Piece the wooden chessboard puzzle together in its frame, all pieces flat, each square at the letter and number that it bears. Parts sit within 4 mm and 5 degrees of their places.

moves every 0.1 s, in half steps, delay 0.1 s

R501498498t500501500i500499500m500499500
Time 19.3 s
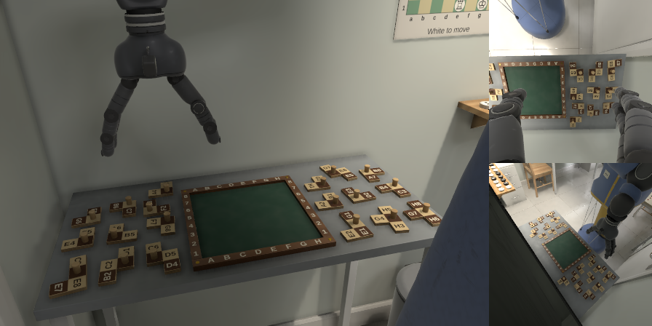C527 R465563403501600500401501485152t500408677i515590678m485590678e572456404

R501496498t500509500i500491500m500491500
R499494497t500512500i500488500m500488500e498488492
R499492497t500511499i500489499m500489499e498484489
Rt500508499i500490499m500490499
Rt500507500i500489500m500489500
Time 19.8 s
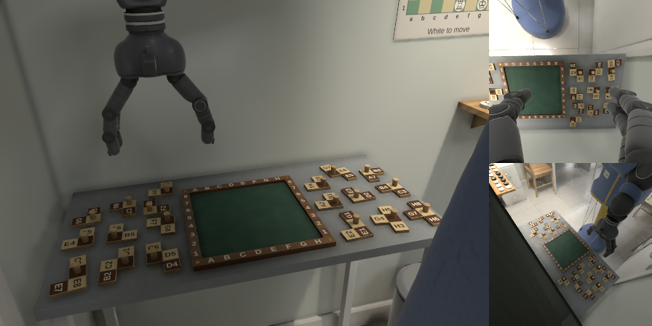C527 R465562403501600500401501485133t500421677i515577678m485577678e572453403

Rt500506500i500488500m500488500
Rt500506500i500488500m500488500
Rt500507500i500488500m500488500
Rt500508500i500488500m500488500
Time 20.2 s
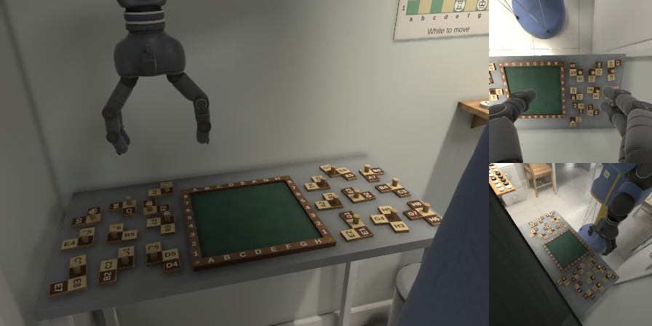C527 R465562403501600500401501485111t500429677i515563678m485563678e572453403

R501496496t500508500i500488500m500488500
Rt500509500i500488500m500488500
R502496497t500509500i500488500m500488500
Rt500510500i500488500m500488500
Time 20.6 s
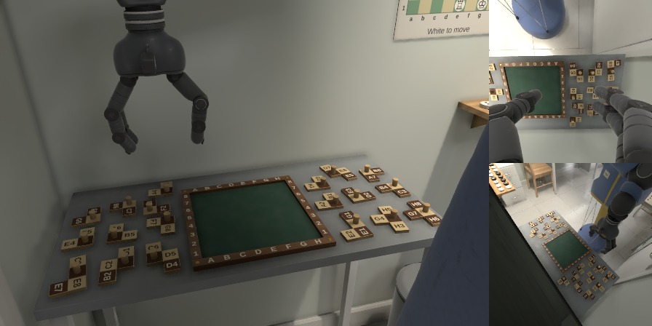C527 R465562402501600500401501485087t500439677i515548678m485548678e572453403

Rt500510500i500488500m500488500
Rt500510500i500488500m500488500
R499496497t500512500i500488500m500488500
R499484497t500512500i500489500m500489500e499490502
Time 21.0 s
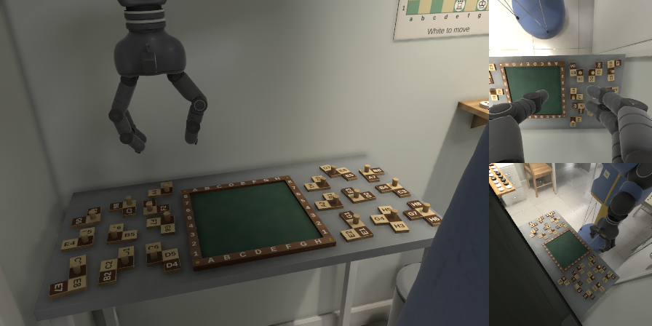C527 R465562402501600500401501485060t500451677i515534678m485534678e572453403

R499468497t500512500i500495500m500495500e499472502
R501454498t500512500i500496500m500496500e499458502
R502456497t500512500e499460502
R501464498t500504499i500495499m500495499e499470502
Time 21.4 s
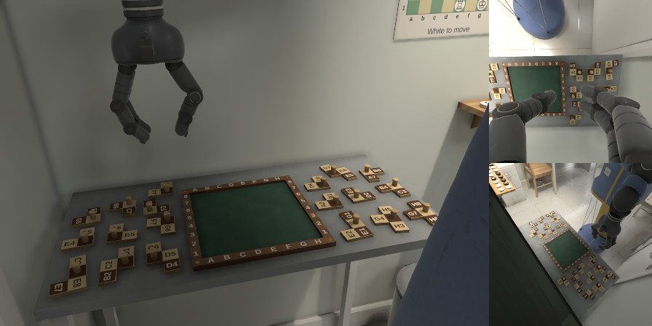C527 R465557402501600500401501485040t500464677i515527678m485527678e572447403

R501482498t500502500i500499500m500499500e499486502
Rt500505499i500497499m500497499
Rt500515496i500491497m500491497
Rt500501500i500501500m500501500
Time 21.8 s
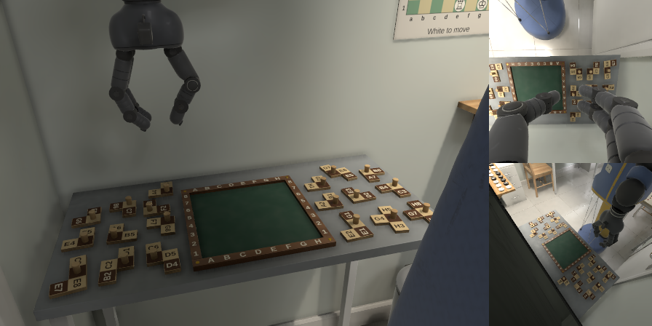C527 R465552402501600500401501485028t500473676i515523677m485523677e572443403

Rt500498501i500503501m500503501
Rt500495502
R503496499 B500500501
R506496502 B500500503
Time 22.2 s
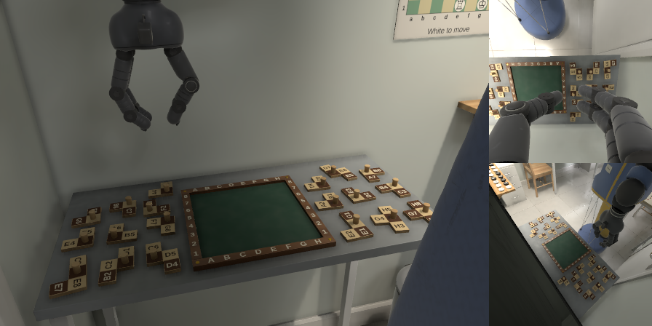C527 R465552402501600500401501485027t500474676i515523678m485523678e572443403

R508498506500502500500 B500500505
R513498509500504500500 B500500506
R516498511500504500500 B500500508
R521498515500504500500 B500500511
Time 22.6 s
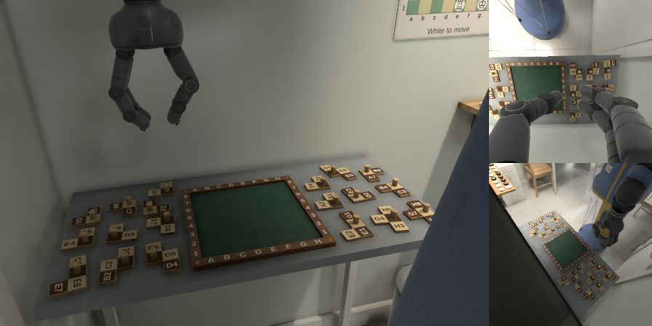C527 R465552403501600500401501485027t500474676i515524678m485524678e572443404

R525498517500506500500 B500500513
R528498519500506500500 B500500514
R529498522500506500500 B500500516
R533496525501506498500 B500500518
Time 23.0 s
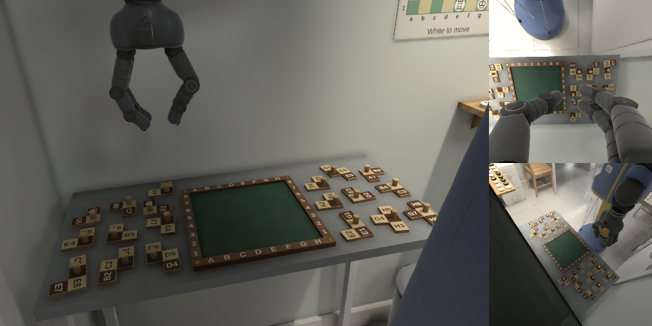C527 R465552402501600500401501485027t500474676i515524678m485524678e573443406

R535496527501508498500 B500500519
R537498528500508500500 B500500520
R540498530500508500500e540500520 B500500521
R542498531500508500500e538498519 B500500522
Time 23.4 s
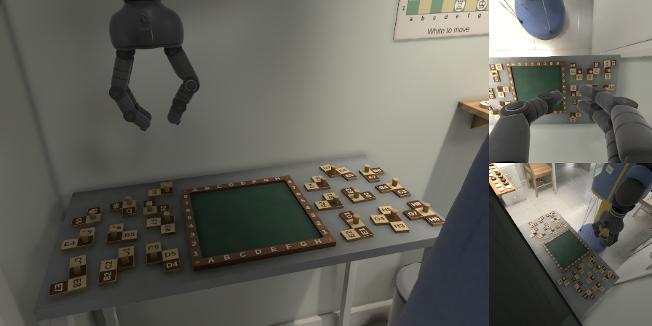C527 R465552402501600500401501485027t500474676i515524678m485524678e572444411

R543496532500510500500e540500520 B500500523
R542498534500510500500 B500500524
R545498533501510498500 B500500525
R547498535501510498500 B500500525
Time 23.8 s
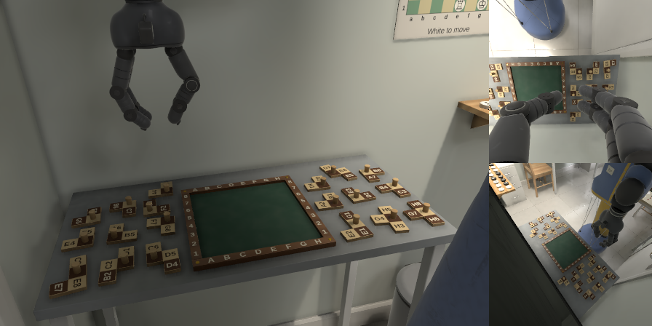C527 R465552402501600500401501485027t500474676i515524678m485524678e571443415

R546498536500510500500 B500500525
R546498536500510500500 B500500525
R545498533500510500500e542500519 B500500525
R545498533501510498500 B500500525
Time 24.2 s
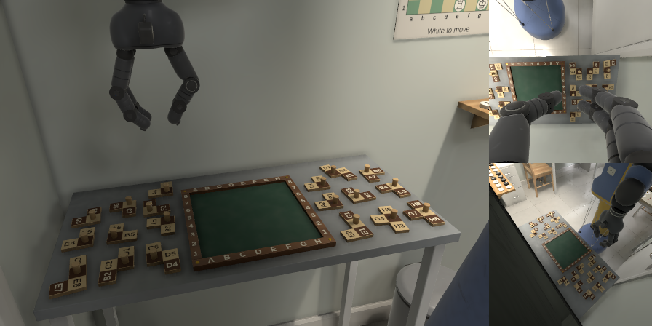C527 R465552402500600500401500485027t500474676i515524678m485524678e571444420

R543498532501510498500 B500500525
R541498533500508500500 B500500524
R539498532500508500500 B500500523
R538498529500508500500 B500500521
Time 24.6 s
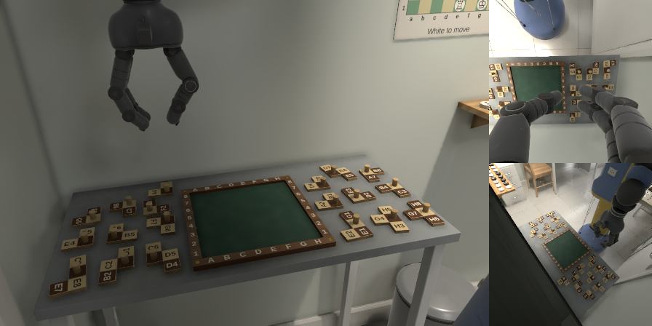C527 R465552402500600500401500485027t500474676i515524678m485524678e569444424

R537498528501508498500e535500517 B500500520
R535498527501508498500e531500514 B500500519
R530498523500508500500e530502513 B500500518
R529498522500506500500 B500500517
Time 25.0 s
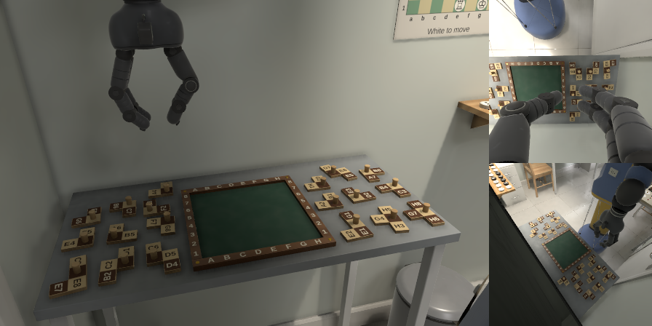C527 R465552402501600500401501485027t500474676i515524678m485524678e568444427

R525496520500506500500 B500500515
R523498516 B500500513
R520498514501504498500 B500500511
R515498510501504498500 B500500510
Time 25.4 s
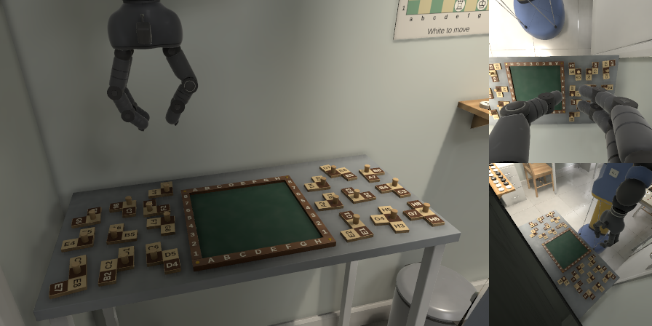C527 R465552402500600500401500484027t500474676i515524678m485524678e568444429

R512498508 B500500508
R508498506500502500500 B500500505
R506498502 B500500503
hold
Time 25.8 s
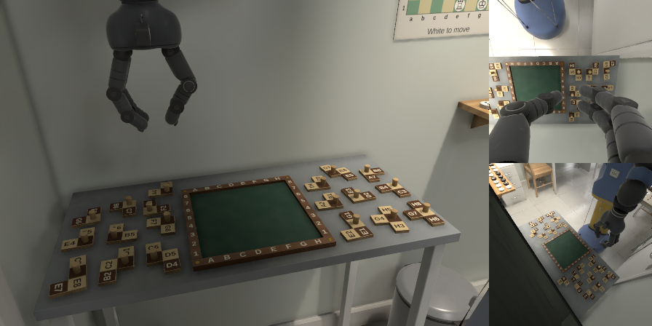C527 R464552402501600500401501484027t500474676i515524678m485524678e567444430

hold
hold
R493502495500502500500e493498495
R484510491500506500500e485490487
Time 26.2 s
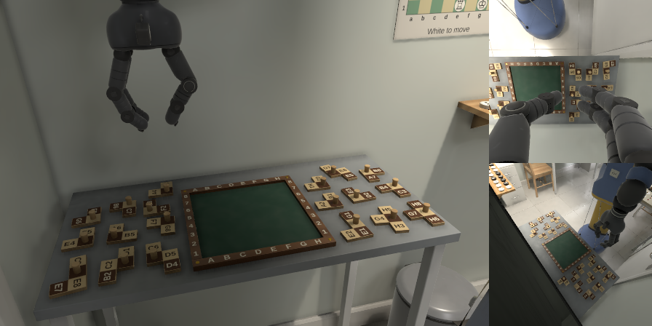C527 R464553402501600500401501485027t500474676i515524678m485524678e566444430

R463526484500512500500e459478467
R440544478500518500500e436486459
R422564473500524500500e417524469
R413582472501528503500e408562485
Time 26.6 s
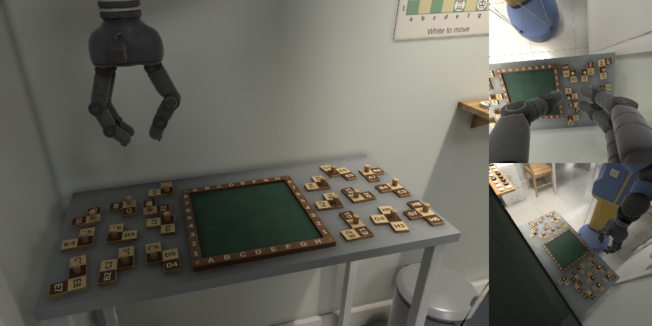C527 R453561398502600500400502497028t500474676i515524678m485524678e554443422

R410598472501530503500e405580490
R411606470501530503500e403590486
R412610469501528503500e403596482
R414612470501528503500e408600478
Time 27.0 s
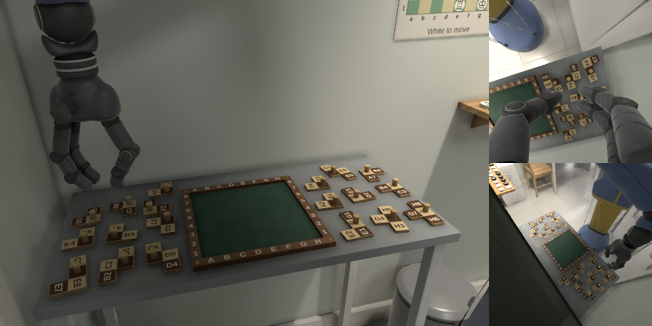C527 R434583392501600500402501518028t500474676i515524678m485524678e534460418

R423606471501524503500e419596476
R437600476501520503500
R461584486502514504500e457588495
R483568493
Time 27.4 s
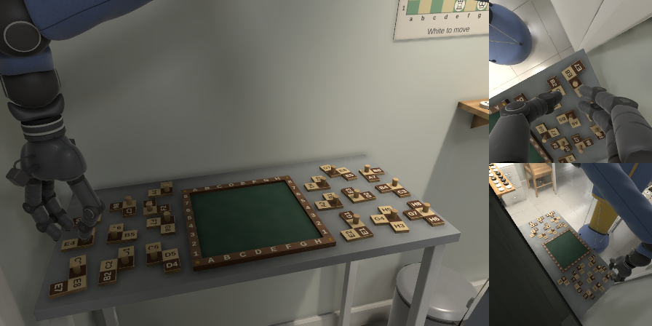C527 R422602388501600499405502531028t500474676i515524678m485524678e522474414

R497548498
R501530498
R501514498
R501504498500500500500
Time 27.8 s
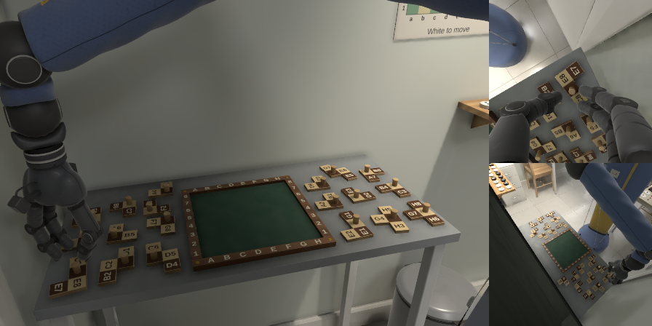C527 R421612387500600500405500533028t500474676i515524678m485524678e518484415

hold
hold
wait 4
R501508498t500504500i500496500m500496500
R501518498
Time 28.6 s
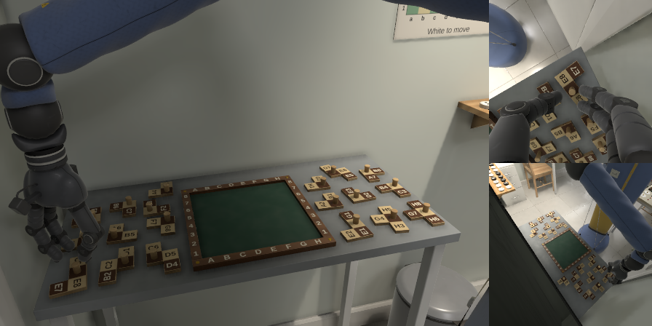C527 R421612388500600500405500533027t500474676i515524678m485524678e518485415

R501528498t500504500i500496500m500496500
R499528497t500504500i500496500m500496500
R501526496t500504500i500496500m500496500
R501516498t500504500i500496500m500496500
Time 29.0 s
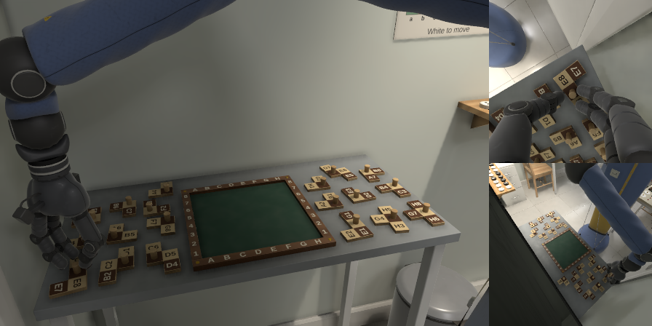C527 R421618388500600500405500533017t500480676i515519678m485519678e517489415

R501506498t500504500i500496500m500496500
Rt500504500i500496500m500496500
Rt500504500i500496500m500496500
Rt500504500i500495500m500495500
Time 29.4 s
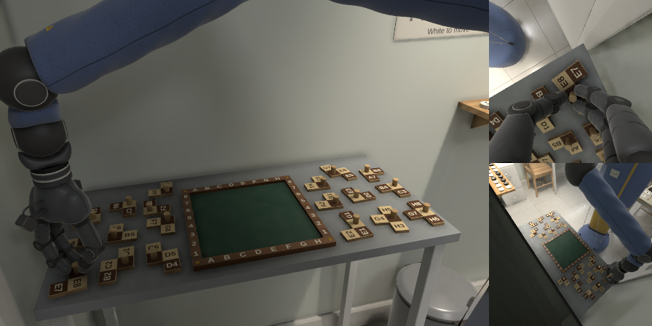C527 R421620388500600500405500533008t500484676i515514678m485514678e517490415

Rt500504500i500495500m500495500
Rt500499500i500495500m500500501
Rt500501500i500498500m500499500
Rt500503499i500499499m500498499
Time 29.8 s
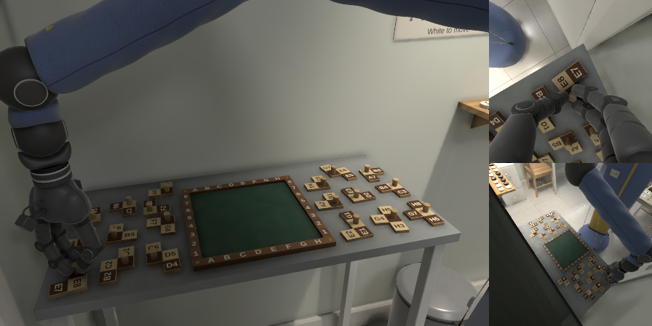C527 R421620388500600500405500533003t500486677i515511679m485512679e517490415

hold
Ri500499499m500497499
Ri500498499
R499498497
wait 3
R501486498e496492495
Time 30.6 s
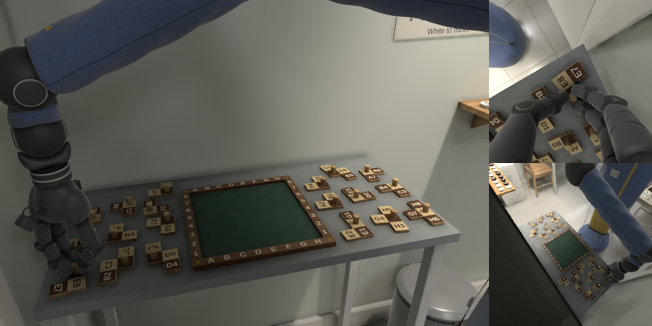C527 R421620388500600500405500533002t500487677i515511678m485511678e517490415

R501474498e501482496
R502456501
R510450507500496500500
R530452530500482500500
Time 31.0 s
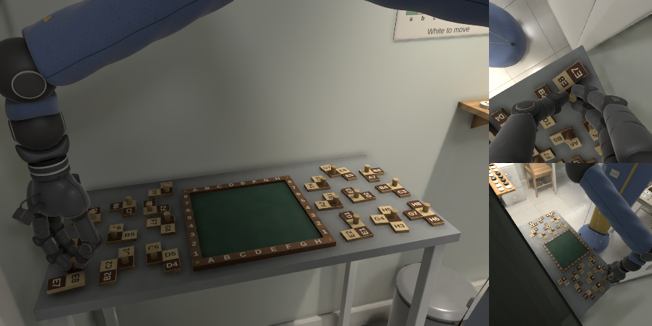C527 R421615388500600500405500533002t500487677i515511678m485511678e518486415

R556468553500468500500e551460535
R579484576500456500500e569460548
R594492589500448500500e582462554
R601496596500444500500e588468556
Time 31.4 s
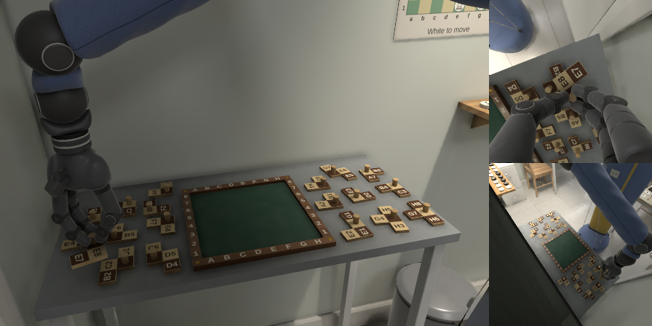C527 R433608400500600500400500508002t500487677i515511678m485511678e533475425

R601496596501444498500e588466548
R600498598501444498500e587468543
R598498597501444498500e586470537
R600496598501442498500e585472535
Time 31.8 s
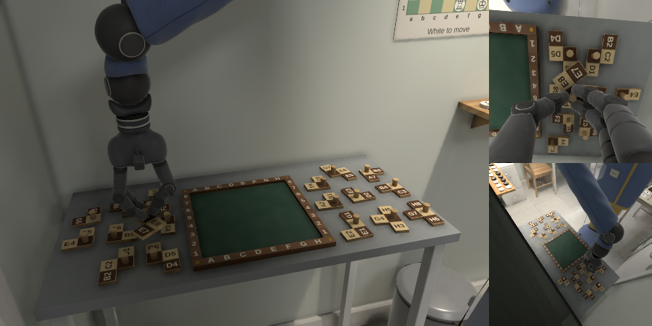C527 R454608421500600500405500467002t500487677i515511678m485511678e552467435

R603496597501442498500e596496544
R600496598500444500500e604516550
R601500596500444500500e604524547
R596498593501444498500e599532544
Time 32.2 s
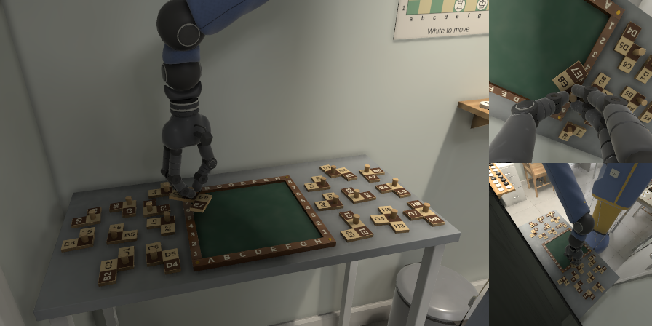C527 R475608442499600500427499432002t500487677i515511678m485511678e575467444

R588500585501450498500e587532536
R566512563501462498500e564538527
R543524539503476499500e539544522
R518526517503488499500e514540515
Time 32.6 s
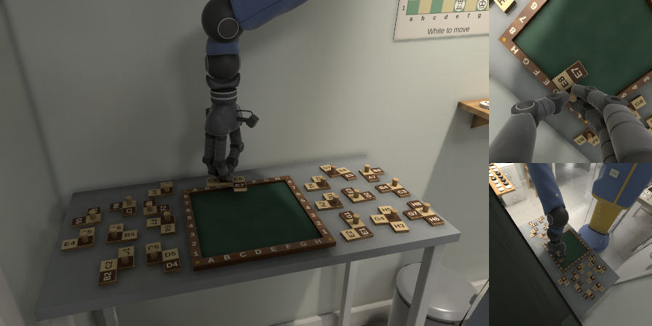C527 R492610458499600499452499412002t500487677i515511678m485511678e590474451

R505520503e495526507
R499510497e493516503
R499500497501500498500
R499496497
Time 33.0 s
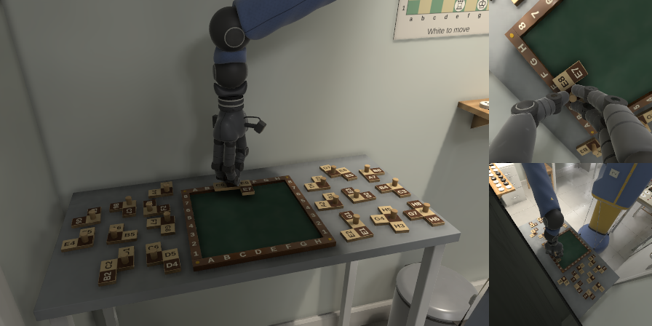C527 R493614460500600500455500411002t500487677i515511678m485511678e590477452

hold
hold
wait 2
R497496498
hold
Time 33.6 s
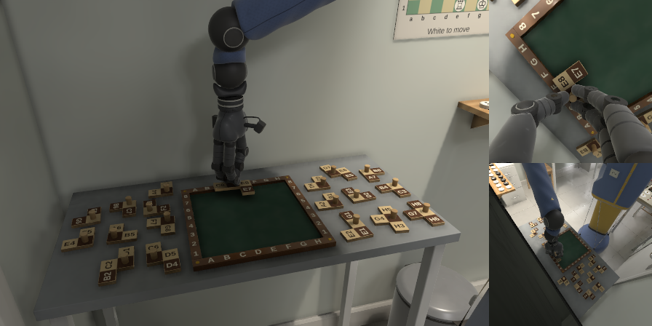C527 R493614460500600500455500411002t500487677i515511678m485511678e590477452

hold
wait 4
R503498495500498500500
R506498492500496500500
R505502493
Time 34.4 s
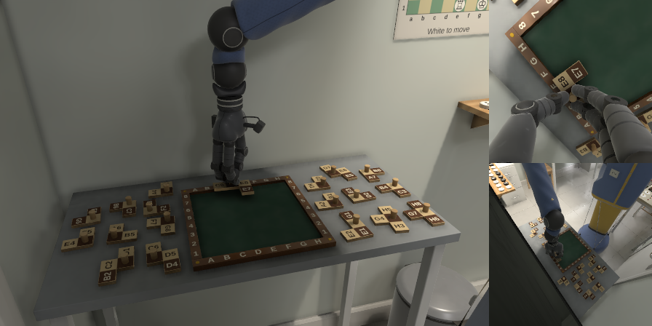C527 R493614460500600500456500410002t500487677i515511678m485511678e590477452

R501504496
R499506497
R499504497
R499506497
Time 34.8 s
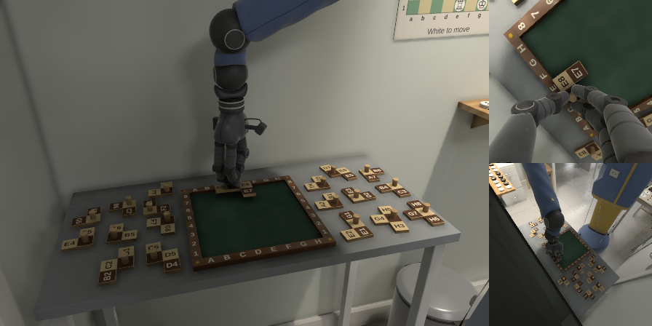C527 R494615460500600500457500410002t500487677i515511678m485511678e590478452

R499508497
R499508497
R498506499
R497504501
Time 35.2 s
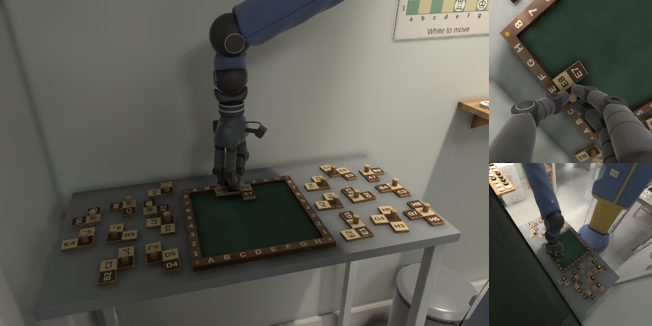C527 R494618459500600500457500410002t500487677i515511678m485511678e590479452

hold
R500498500
hold
hold
